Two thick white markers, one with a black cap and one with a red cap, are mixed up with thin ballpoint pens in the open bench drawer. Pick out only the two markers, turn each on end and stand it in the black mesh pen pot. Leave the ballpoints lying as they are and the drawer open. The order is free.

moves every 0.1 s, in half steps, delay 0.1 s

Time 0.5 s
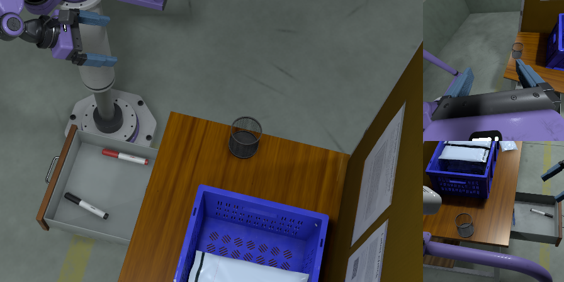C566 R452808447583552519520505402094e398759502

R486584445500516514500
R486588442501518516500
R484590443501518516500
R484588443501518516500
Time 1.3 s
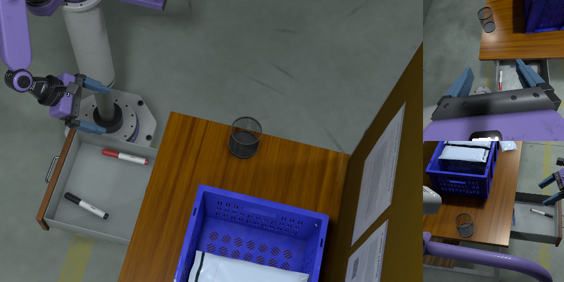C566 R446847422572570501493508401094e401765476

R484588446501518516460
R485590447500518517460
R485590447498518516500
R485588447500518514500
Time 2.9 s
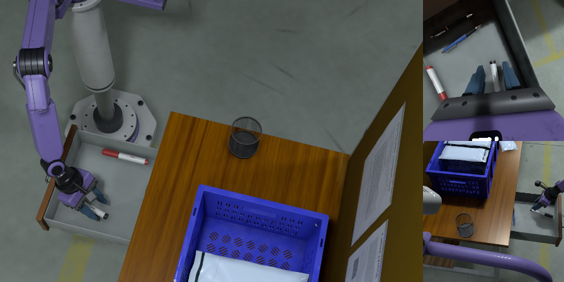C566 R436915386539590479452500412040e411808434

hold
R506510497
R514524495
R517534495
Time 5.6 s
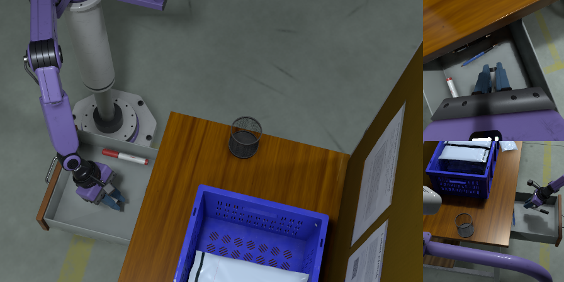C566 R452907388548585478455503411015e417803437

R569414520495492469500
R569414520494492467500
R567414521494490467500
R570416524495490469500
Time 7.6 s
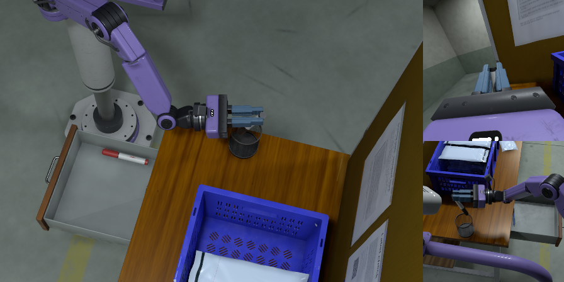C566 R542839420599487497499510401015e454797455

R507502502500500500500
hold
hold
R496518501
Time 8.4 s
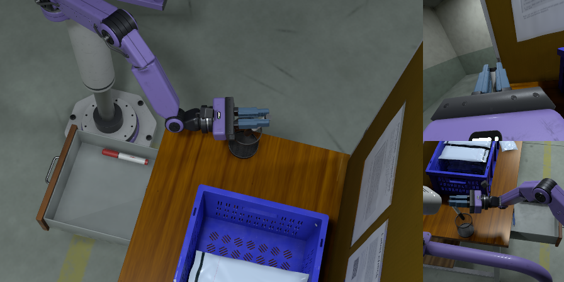C566 R545845421599486498499510401015e457803454

R490570504
R491560503
R494548503
R496534501
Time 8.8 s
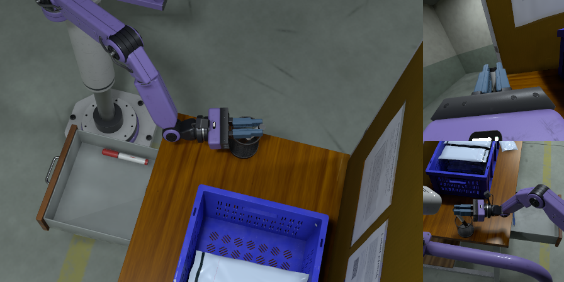C566 R543860422599486498499510401015e460813450

R497522500500500500515
R499512501500500500514
hold
hold
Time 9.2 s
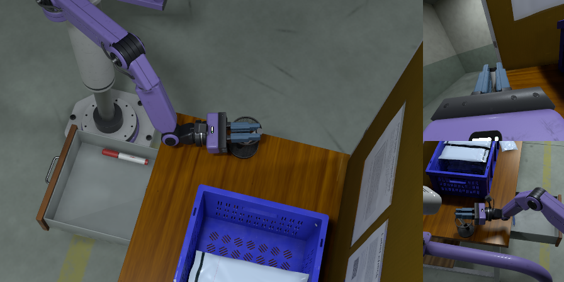C566 R542867422599486498499510401015e461818449

hold
hold
hold
hold
R473498498500500500513
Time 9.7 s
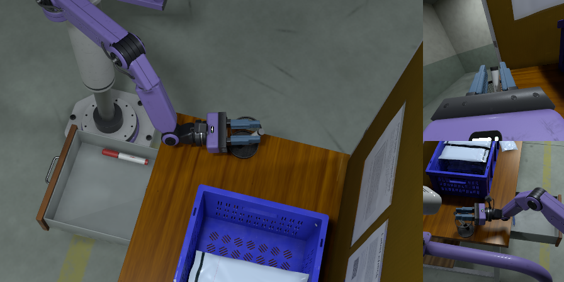C566 R542867422599486498499510401029e461818449

R443498499500500503500e459482495
R422502500503500514500
R412508498505500526500
R410514495506500533500
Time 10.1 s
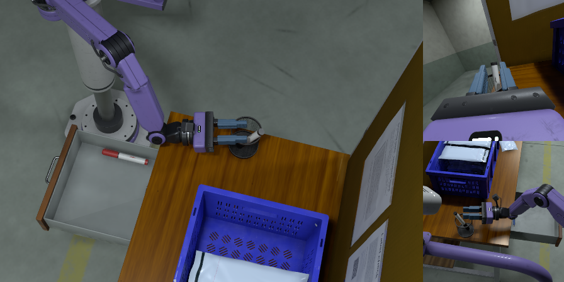C566 R533867422599489498499511401029e453813448

R414518497508500537500
R414520497506500538500
R414522497506500538500
R412524495508500537500
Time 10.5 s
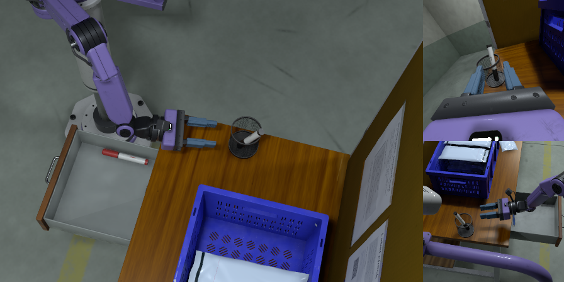C566 R511871421598518497494515401042e439800448

R414526497508500537500
R414528497508500537500
R415530498506500535500
R415534498508500537500
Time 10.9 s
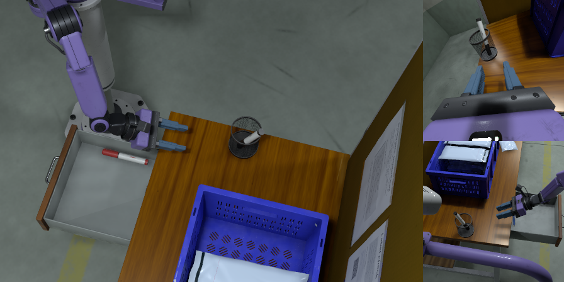C566 R492876420589545498489518402042e428791450

R417538500508500537500
R418544501506500538500
R421550501506500538500
R425554503508500537500
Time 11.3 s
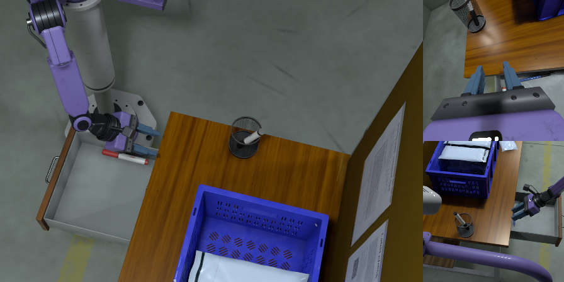C566 R473885420573569501484519403042e420787450

R428560503508500537500
R433568506506500535500
R443574507505502534500
R463572508504500524500
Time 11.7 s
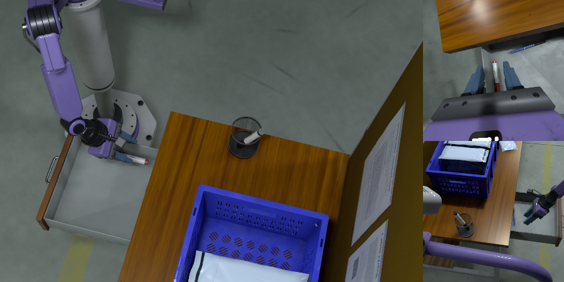C566 R456898420551586505478518404042e419789447

R480560505504500513500
R491534503
R497510503
R499500501499500501500
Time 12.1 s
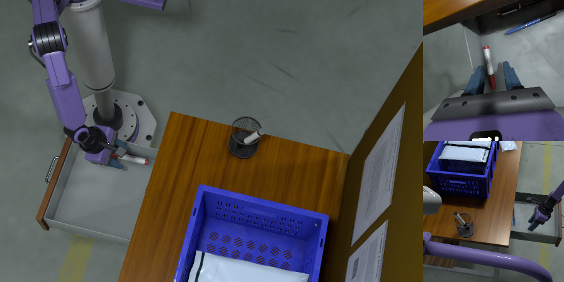C566 R451911422541591507476518405042e421796442

hold
hold
R506520503501500499500
R510540507504500499500
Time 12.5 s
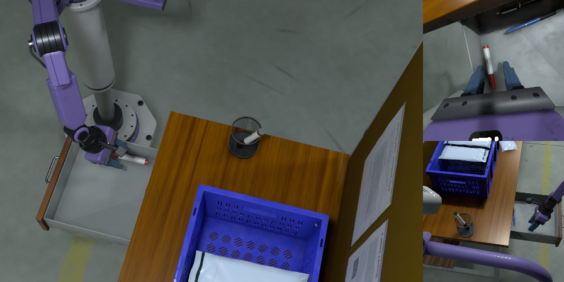C566 R451911422540591506476517405042e421796442

R508546509504500499500
R510542507504500499500
R508534506
R506526506
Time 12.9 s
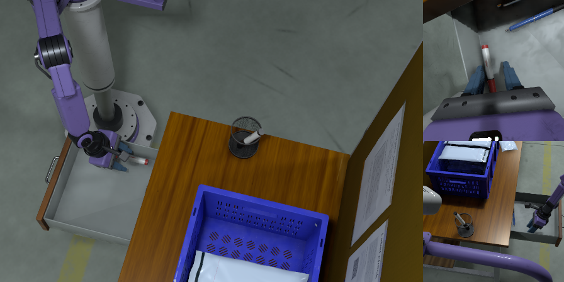C566 R452919423541591509476520405042e423804438

R503518503
R501512501
R500506500
R500502497
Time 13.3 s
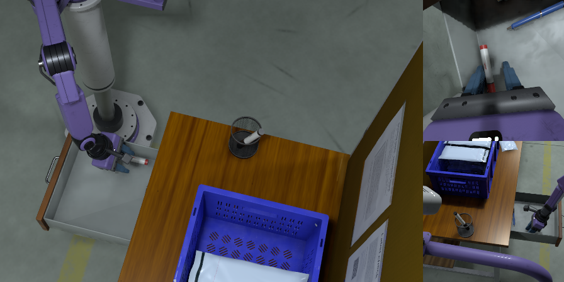C566 R453924424541591510476521405042e424808437

R497502489
R495502483
R495500477
R493500473
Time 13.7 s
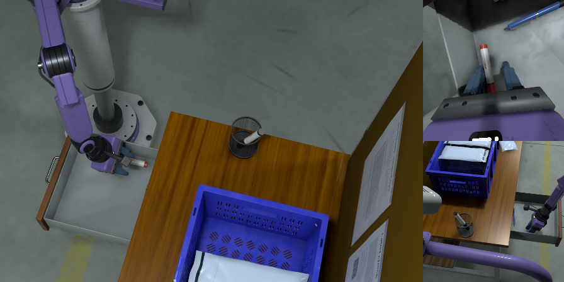C566 R453925422541591510476521405042e424809436

R492500469
R491500470
R493500473
R496498479
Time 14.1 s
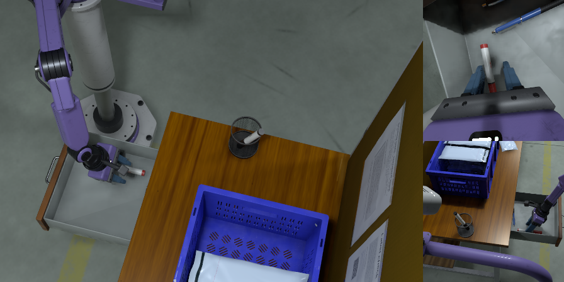C566 R451925416541591510476521405042e422811435

R504488487494500500500
R517478497490500501500
R532474502483500503500e519470529
R545476504476500501500
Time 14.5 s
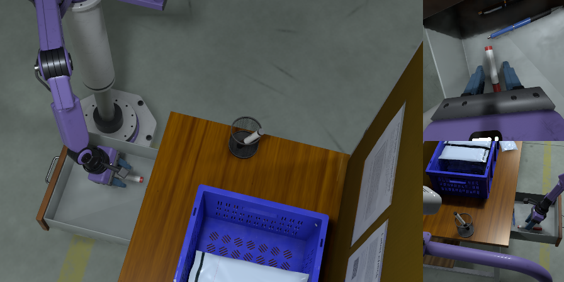C566 R453922413541591506476517404042e423809435

R544484505476500501500
R534492503483500503500
R518498502490500501500
R507500502
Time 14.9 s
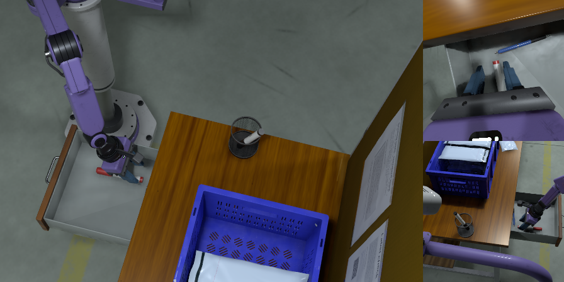C566 R461919414540591492476502403042e428805443

hold
hold
R502516493500496500497
R502532487500492500500
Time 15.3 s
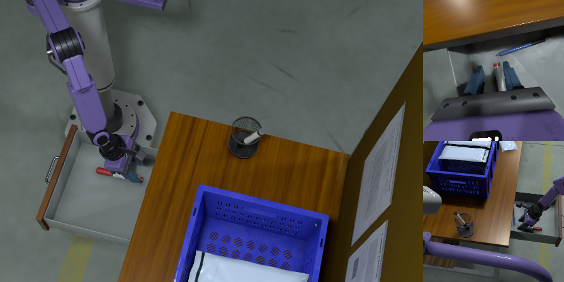C566 R462919414540591490476500403042e428805444

R502536490
R503530494
R503520497
R501512499
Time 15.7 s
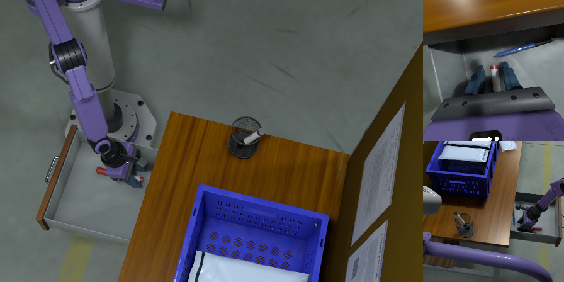C566 R463926412540591491479500402039e429812441

hold
hold
R500502500500500500460
hold
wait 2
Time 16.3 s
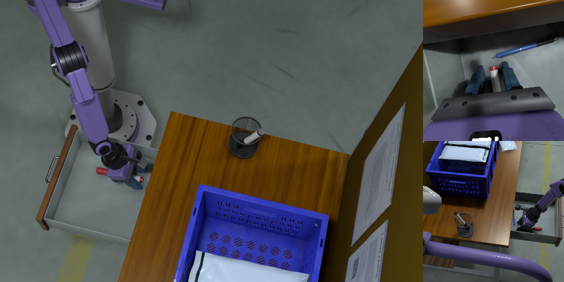C566 R463927412540591491479500402039e429813441

hold
hold
hold
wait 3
R501472504
